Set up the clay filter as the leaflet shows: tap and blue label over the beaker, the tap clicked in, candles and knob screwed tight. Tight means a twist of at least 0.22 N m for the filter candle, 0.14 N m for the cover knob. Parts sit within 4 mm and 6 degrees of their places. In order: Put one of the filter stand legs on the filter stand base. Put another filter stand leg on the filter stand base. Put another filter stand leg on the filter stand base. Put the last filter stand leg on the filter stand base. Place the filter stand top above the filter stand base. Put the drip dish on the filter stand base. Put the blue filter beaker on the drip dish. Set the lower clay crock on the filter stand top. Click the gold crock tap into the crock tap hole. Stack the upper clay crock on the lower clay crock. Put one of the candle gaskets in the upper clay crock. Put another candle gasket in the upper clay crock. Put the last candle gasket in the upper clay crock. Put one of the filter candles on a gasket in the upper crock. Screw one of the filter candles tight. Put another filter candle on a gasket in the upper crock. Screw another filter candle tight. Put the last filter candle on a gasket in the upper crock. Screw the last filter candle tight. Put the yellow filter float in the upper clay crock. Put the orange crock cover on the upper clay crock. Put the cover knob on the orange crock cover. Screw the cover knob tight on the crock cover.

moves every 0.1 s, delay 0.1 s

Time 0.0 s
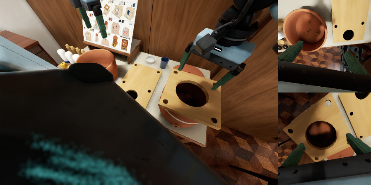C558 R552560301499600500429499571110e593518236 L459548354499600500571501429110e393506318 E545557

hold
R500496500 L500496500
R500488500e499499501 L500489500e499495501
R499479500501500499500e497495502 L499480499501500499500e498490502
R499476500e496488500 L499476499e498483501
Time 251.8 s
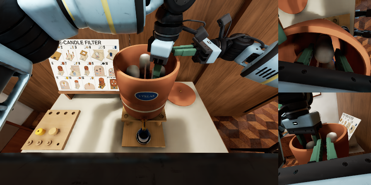C551 R535541331400504498498500600011e633546268 L522557316499600500470500404055e449513296 E500551

L500500500500448500500
L501500500500448500500
L500501500500448500500e502490496
L500500501501448500500
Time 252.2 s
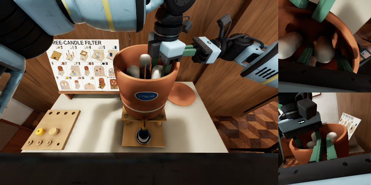C551 R535541331400504498498500600011e633546268 L522558316499600500548501412055e449510295 E500551

L500500501500448500500
L500500500500448500500e501490495
L500500500500448500500
L501500500500448500500e501488493
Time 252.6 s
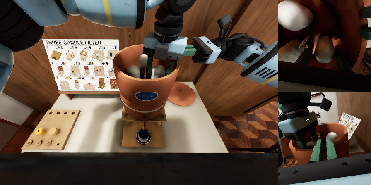C551 R535541331400504498498500600011e633546268 L522558316499600500596502473055e449505293 E500551

L500501501500452500485
L500500501500471500500
L500500501500494500500
L500500501500521500500e499502501
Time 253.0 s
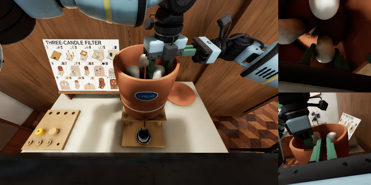C551 R535541331400504498498500600011e633546268 L522558316499600500596501527047e450502291 E500551

L500500501500542500500
L500500501500550500500
L500500501500551500504e499509505
L500500501499551500500
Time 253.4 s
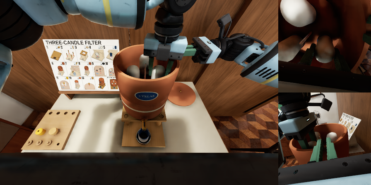C551 R535541331400504498498500600011e633546268 L522558316499600500594502467047e449505292 E500551

L500500500499552500500
L501500500499552500500e500511505
L501500500499551500500
L501500500499551500500e500508503
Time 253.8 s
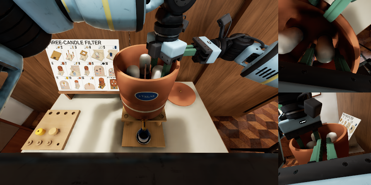C551 R535541331400504498498500600011e633546268 L521558316498600501543501410047e449509294 E500551

L501500500499552500500
L501500500499552500500
L501500500499552500500e502507503
L501500499499552500500
